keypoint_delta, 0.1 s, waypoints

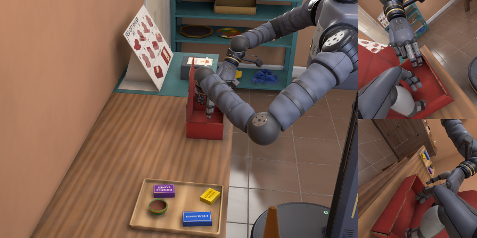R 159 862 1620, -41 91 2, -13 -4 -99, 70, tips 15 4 125, 24 89 125, 6 89 126, -10 40 66, -22 39 60. L 113 862 1496, 0 100 1, -12 1 -99, 27, tips 15 -26 124, 24 -67 125, 6 -67 125, -10 -41 66, -21 -39 60. Base. Camera 1763, 0 51 86, 100 0 0

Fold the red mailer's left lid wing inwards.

R486524500499502490501499499t500501500i500500501m500499500r500500500l500500499 L492496458501500498502499507t500499500m500500500l499500499
